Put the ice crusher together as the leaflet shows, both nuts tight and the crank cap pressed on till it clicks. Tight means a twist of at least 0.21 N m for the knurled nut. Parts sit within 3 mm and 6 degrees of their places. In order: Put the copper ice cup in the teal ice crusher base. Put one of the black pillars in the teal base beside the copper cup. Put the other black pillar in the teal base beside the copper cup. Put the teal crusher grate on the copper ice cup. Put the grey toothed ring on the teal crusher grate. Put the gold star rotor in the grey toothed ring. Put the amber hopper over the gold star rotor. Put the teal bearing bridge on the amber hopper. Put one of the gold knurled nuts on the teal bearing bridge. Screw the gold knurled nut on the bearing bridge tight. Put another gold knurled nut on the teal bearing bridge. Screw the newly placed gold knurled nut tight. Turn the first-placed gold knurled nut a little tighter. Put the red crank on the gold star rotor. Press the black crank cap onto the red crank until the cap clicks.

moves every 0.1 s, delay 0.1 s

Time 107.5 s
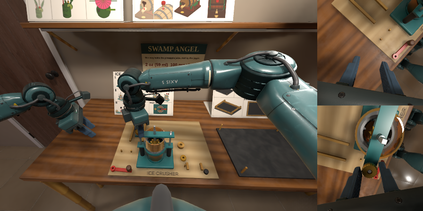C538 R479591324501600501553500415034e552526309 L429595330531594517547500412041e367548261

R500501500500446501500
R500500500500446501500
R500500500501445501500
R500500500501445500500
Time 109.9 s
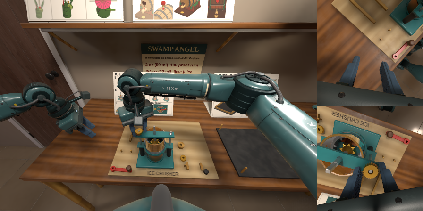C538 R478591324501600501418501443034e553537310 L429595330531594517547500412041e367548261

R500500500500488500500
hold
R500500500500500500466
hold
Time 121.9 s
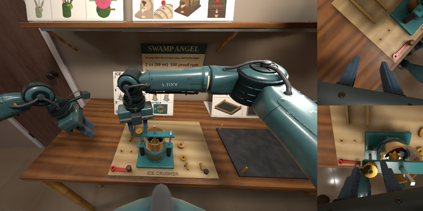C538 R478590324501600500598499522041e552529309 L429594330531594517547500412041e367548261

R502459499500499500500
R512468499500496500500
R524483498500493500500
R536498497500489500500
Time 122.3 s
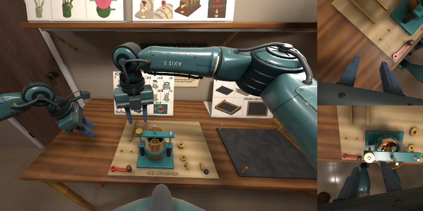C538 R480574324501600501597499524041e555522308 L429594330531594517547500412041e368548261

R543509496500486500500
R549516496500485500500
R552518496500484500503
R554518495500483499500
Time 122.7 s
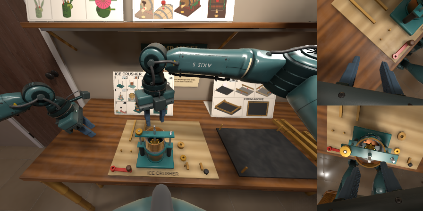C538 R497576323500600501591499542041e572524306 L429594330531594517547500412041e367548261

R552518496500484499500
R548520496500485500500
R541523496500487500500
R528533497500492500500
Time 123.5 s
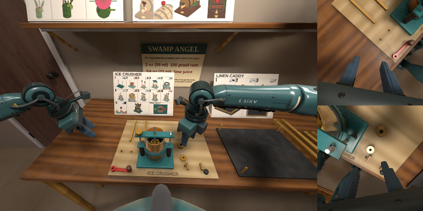C538 R527601320501600501573499569044e599538297 L429595330531594517547500412041e367548261

R500551500
R500541500
R500528500
R500514500
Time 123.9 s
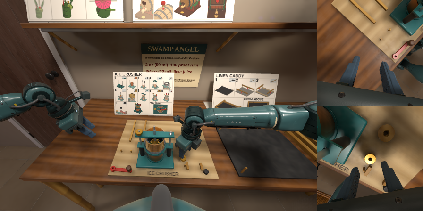C538 R527623320501600501573499569044e597549298 L429595330531594517547500412041e367548261

hold
hold
hold
hold
R501509500
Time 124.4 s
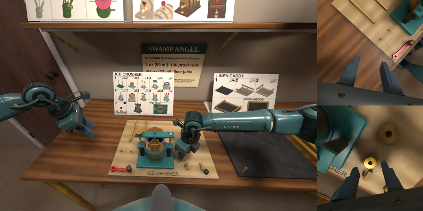C538 R527626320500600501573499569044e597551298 L429595330531594517547500412041e367548261

R501518500
R500522500
R499518501
R500511500
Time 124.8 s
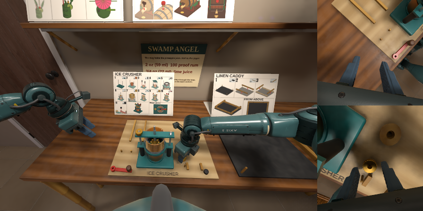C538 R527632320500600501573499569044e596554298 L429595330531594517547500412041e367548261

hold
hold
R500500500500500500460
R500500500500500500460
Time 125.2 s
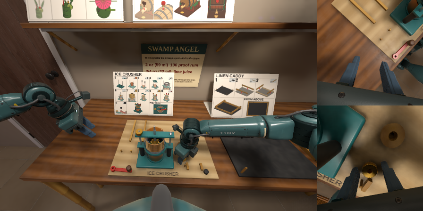C538 R527635320500600501573499569044e596556298 L429595330531594517547500412041e367548261

R500500500500500500463
hold
hold
hold
R500487500e501490501
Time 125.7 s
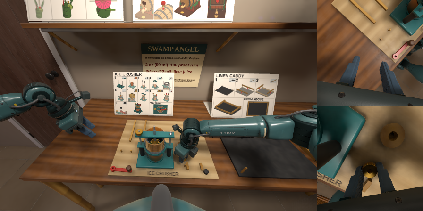C538 R527635320500600501573499569027e596556298 L429595330531594517547500412041e367548261

R500473500
R499458500
R499450500
R499445500500499500500
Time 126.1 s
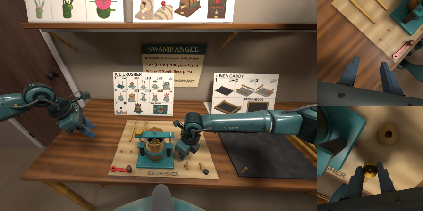C538 R527625320500600502573499569027e597550298 L429595330531594517547500412041e367548261

R499446500499497500500
R497450500499491500500
R494457500499486500500e497476501
R493471501500483500500
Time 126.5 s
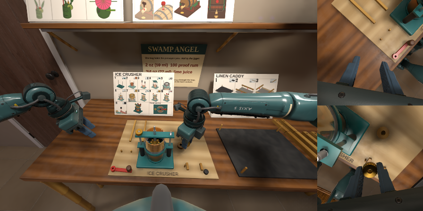C538 R527603320500600501569499573027e599540297 L429595330531594517547500412041e367548261

R492483502500482500500
R492490502500482500500
R493491502500482500500
R493492502500481500500
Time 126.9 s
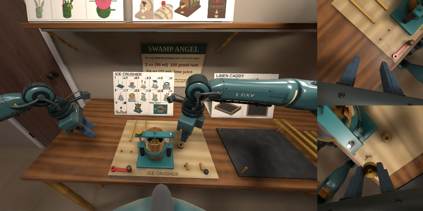C538 R523593321500600501548499588027e596535298 L429595330531594517547500412041e367548261

R492492501500481500500
R492492501500482500500
R492492502500482500500
R493492502500482500500
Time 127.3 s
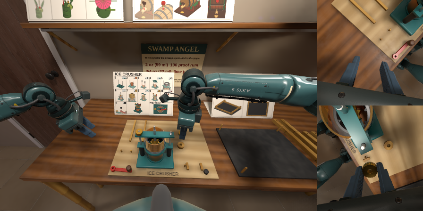C538 R520590321501600501522499597027e593534300 L429595330531594517547500412041e367548261

R493492501500481500500
R493492501500481500500
R492491502500482500500
R492491502500482500500
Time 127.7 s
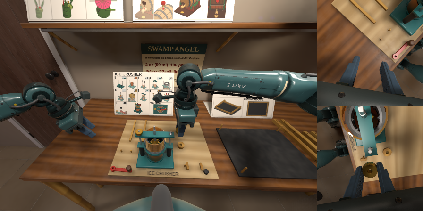C538 R517587322501600501495499600027e590533301 L429595330531594517547500412041e367548261

R493492502500481500500
R493492502500481500500e494494502
R493492501500482501500
R494493501500485500500
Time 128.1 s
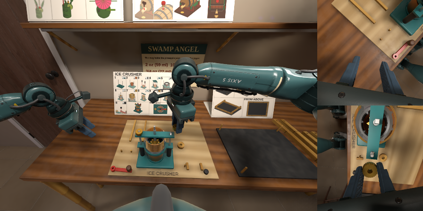C538 R514583323501600501468500595027e587531303 L429595330531594517547500412041e367548261

R495495501500488500500
R495496501501490500500
R496497501501490500500
R496499501500490500500
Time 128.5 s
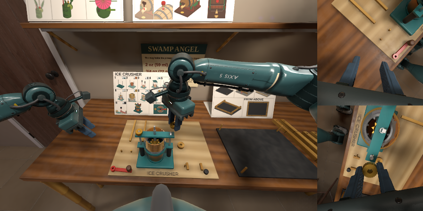C538 R512581323501600501450500587027e585530304 L429595330531594517547500412041e367548261

R496503501500491500500
R498510500500493500500
R499515500
R500511500
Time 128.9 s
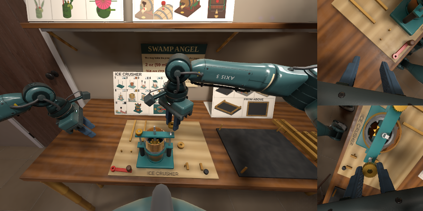C538 R510582323501600501439500579027e583531304 L429595330531594517547500412041e367548261

hold
R500500500
hold
R500501500
R500504500
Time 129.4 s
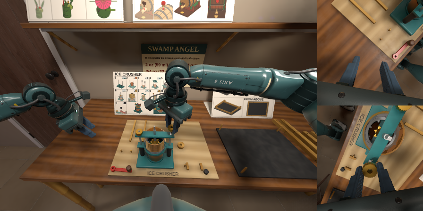C538 R510585323501600501439500579027e583533304 L429595330531594517547500412041e367548261

R499507500
R500507500
R500505500
R500505500
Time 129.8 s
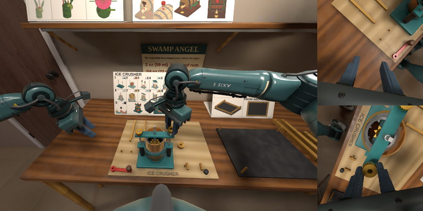C538 R510588323501600501439500579027e583534305 L429595330531594517547500412041e367548261

R500506500
hold
hold
hold
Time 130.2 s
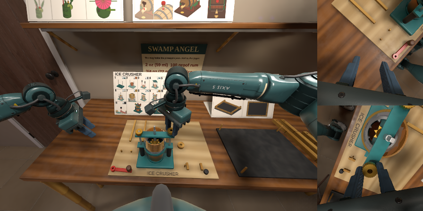C538 R510589324501600501439500579027e583535305 L429595330531594517547500412041e367548261

R500501500
R500503500
R500505500
R500505500500503500500
R500503500500521500500
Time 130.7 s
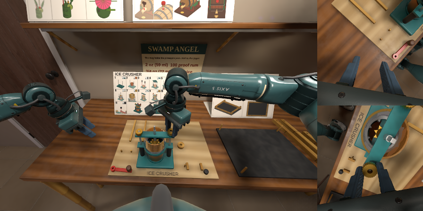C538 R510591324501600501439500579027e584536305 L429595330531594517547500412041e367548261

R500501500500540500500
R500501500500550500500
R500501500500552500500
R500501500500552500500e501494499
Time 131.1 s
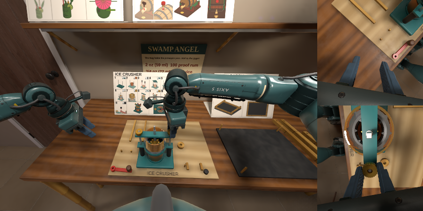C538 R510591323501600501492499600027e584536305 L429595330531594517547500412041e367548261

R500501500500552500500
R500501501500552500500
R500501501500552500500
R500501501500552500500
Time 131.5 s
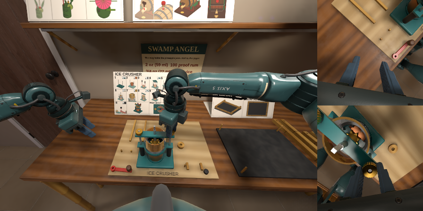C538 R510591323501600501563498578027e584534305 L429595330531594517547500412041e367548261

R500501501500552500500
R500501501500552500500
R500501501500552500500
R500501501500552500500
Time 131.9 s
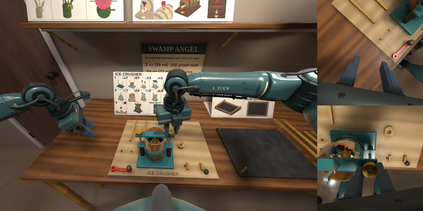C538 R510591323501600501599499514027e583533305 L429595330531594517547500412041e367548261

R500501501500552500500
R501501501500552500500
R501501501500553500500
R501501501500552500500e500494499
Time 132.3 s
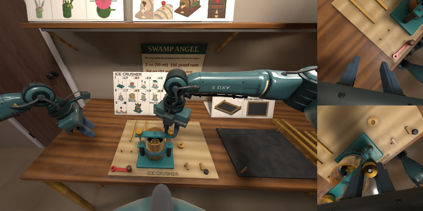C538 R510591323501600501581500442027e583531304 L429595330531594517547500412041e367548261

R501501501500549500500
R501501501500531500500
R501501501500512500500
hold
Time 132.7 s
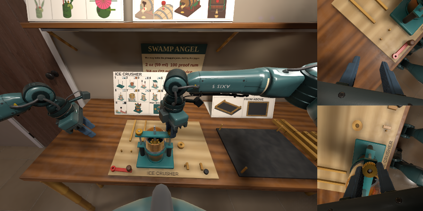C538 R510591323501600501538501408027e583529304 L429595330531594517547500412041e367548261

hold
R501501501500500500510
R501501501500500500507
hold
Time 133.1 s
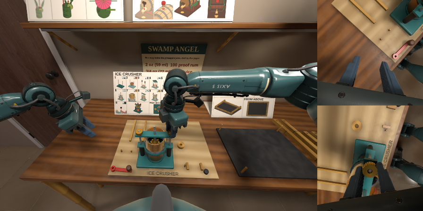C538 R510591323501600501537501407031e583529304 L429595330531594517547500412041e367548261

hold
R500500499500496500500
R500499499500477500500
R501499500500457500500
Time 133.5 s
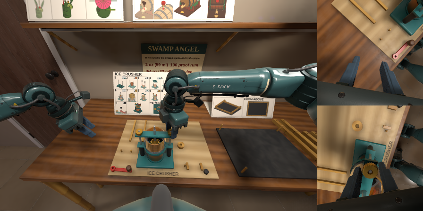C538 R510591323501600501542501409034e583530304 L429595330531594517547500412041e367548261

R500499500500447500500
R500500500500445500500
R500500500500444500500e501501500
R500500501501444500500
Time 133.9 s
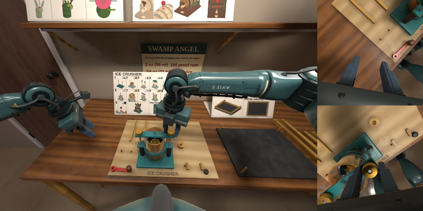C538 R510591323501600501593499464034e583532304 L429595330531594517547500412041e367548261

R500500501501445500500
R501500500500445500500
R500500500500444500500
R500500500500444500500
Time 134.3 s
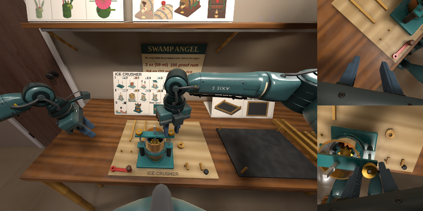C538 R510591323501600501591499542034e583533304 L429595330531594517547500412041e367548261

R500500500500444500500
R500500500500445500500e500500500
R500500500500445500500
R500500500500445500500
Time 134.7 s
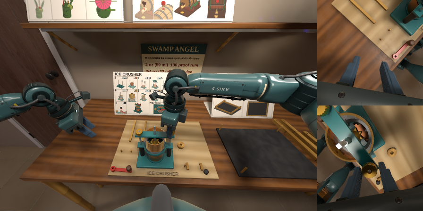C538 R510591323501600501531498595034e583535305 L429595330531594517547500412041e367548261

R500500500500445500500
R500500500500445500500
R500500500500444500500
R500500500500445500500e500501500
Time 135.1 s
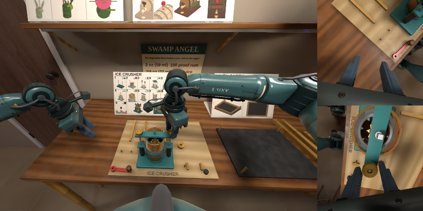C538 R510591323501600501453499588034e583536305 L429595330531594517547500412041e367548261

R500500500500445500500
R500500500500445500500
R500500500500445500500
R500500501500444500500
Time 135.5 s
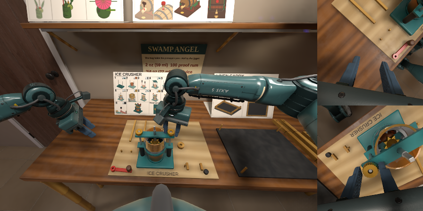C538 R510591323501600501404500527034e584537305 L429595330531594517547500412041e367548261

R500500500500444500500e500501500
R500500500500448500500
R500500500500467500500
R500501500500488500500
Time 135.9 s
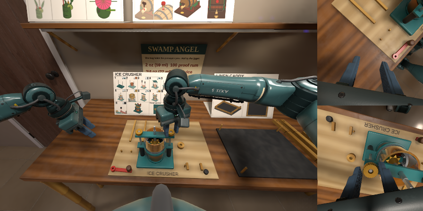C538 R510591324501600501412501453034e584538305 L429595330531594517547500412041e367548261

hold
R500500500500500500466
hold
hold
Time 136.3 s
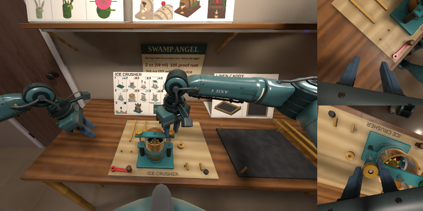C538 R510592323500600501414501449028e584538305 L429595330531594517547500412041e367548261

hold
R501500501500504500500
R501500501500523499500
R501500501500543499500
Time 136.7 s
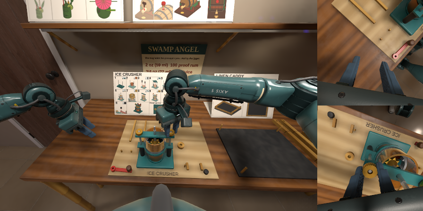C538 R510592323500600501411501454026e584538305 L429595330531594517547500412041e367548261

R501500501500554500500
R501500501500556500500e501493499
R501500501500556500500
R501500501500557500500
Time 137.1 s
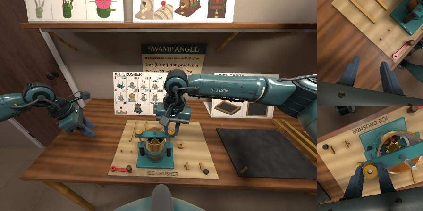C538 R510591323501600501404500528026e584537305 L429595330531594517547500412041e367548261

R501500501500557500500
R501500501500557500500
R501500500500556500500
R501500500500556500500
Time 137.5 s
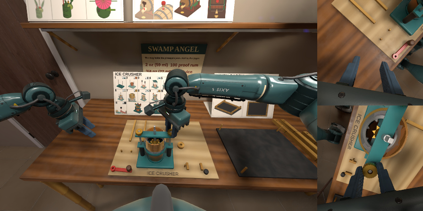C538 R510591323500600501454499589026e584536305 L429595330531594517547500412041e367548261

R501500500500556500500
R501500500500557500500
R501500500499557500500
R501500500499556500500
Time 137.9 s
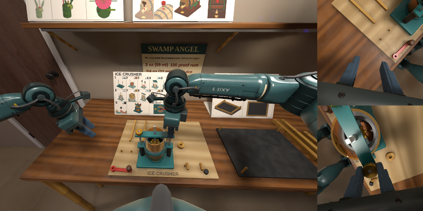C538 R510591323500600502532498595026e584535305 L429595330531594517547500412041e367548261

R501500500500556500500
R501500500500556500500
R501499500499556500500e500493499
R501499500499555500500
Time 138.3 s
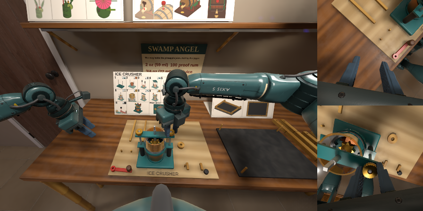C538 R510591323500600502591499541026e584534305 L429595330531594517547500412041e367548261

R501500500500556500500
R500499500500556500500
R500499500500555500500
R500499500499556500500
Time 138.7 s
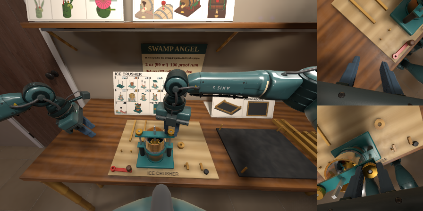C538 R510591323501600502593500463026e583532304 L429595330531594517547500412041e367548261

R500499500499556500500
R500499500500552500500
R500499500500532500500
R500499500500512500500
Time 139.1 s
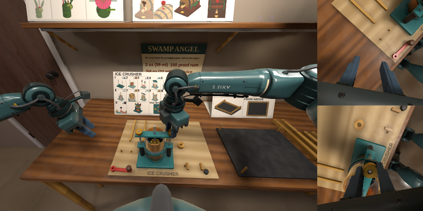C538 R510591323501600501542501409026e583530304 L429595330531594517547500412041e367548261

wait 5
R500498500
hold
hold
R500498500500500500510
R500498500500500500508
